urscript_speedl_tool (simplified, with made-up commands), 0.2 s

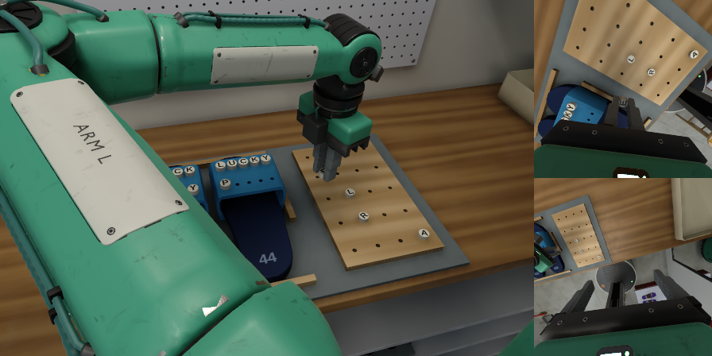R 420 166 484, 0 100 0, 99 0 15, 110. L 106 446 491, 0 100 0, 58 0 -82, 15. Camera 565, 2 69 72, 100 -3 0

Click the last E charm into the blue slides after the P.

right: speedl(in_tool([0.000, -0.003, 0.000, 0.00, 0.00, 0.00]), a=5)
right: rq_move(0)
left: speedl(in_tool([-0.193, -0.134, -0.031, -0.01, 0.02, 0.51]), a=5)
left: rq_move(254)
